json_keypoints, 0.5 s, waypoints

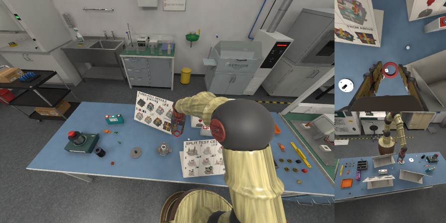R 507 238 185, 2 -1 -100, -4 -100 1, 50. Base. Camera 53 212 918, 65 15 -75, 22 -97 0
{"arm": {"points": [505.3, 239.3, 304.5, 508.5, 273.1, 184.1, 505.8, 202.8, 184.9]}, "base": [0.0, 0.0, 0.000]}

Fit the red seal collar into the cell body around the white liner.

{"arm": {"points": [428.0, 312.8, 259.5, 429.0, 341.8, 139.4, 428.1, 282.7, 139.7]}, "base": [0.4, -0.3, 0.000]}
